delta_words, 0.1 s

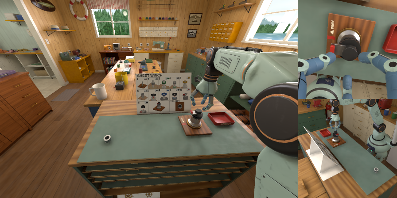R 289 340 440, 0 100 1, 96 0 -28, 46, tips 0 -31 147, 27 15 147, -27 16 147. Base. Head -2 34. Camera 523, 0 57 82, 100 0 0

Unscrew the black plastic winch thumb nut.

R right 3 down 6 away 1 cw 9 close 1t500500500i500500500m500499500 B500500500
